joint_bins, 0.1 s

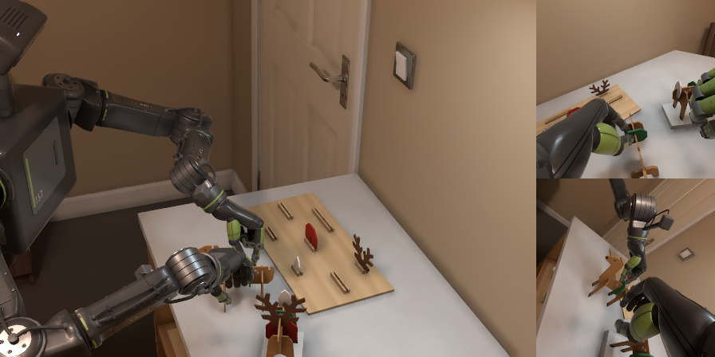R joints 62 47 -58 97 103 -58 -56, 505 -112 937, 24 24 -94, 0 97 25, 22, tips 15 28 124, 21 65 125, 4 65 125, -12 66 122, -28 68 109. L joints 64 30 -74 113 28 -84 105, 515 26 904, 18 -39 -90, -94 -35 -4, 0, tips 15 -41 124, 16 -54 126, 7 -44 67, -10 -41 59, -21 -40 54. Torso joints 383. Base. Camera 793 -1266 1947, -15 83 -53, 98 19 1

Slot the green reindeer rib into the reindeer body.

128 128 128 128 128 128 128 58 128 128 128 128 128 128 128 128 128 128 128 128 128 128 128 128 128 128 128 128 128 128 1 128 128 128 128 128 128 128 128 128 128 128 128 128 128 128 128 128 128 128
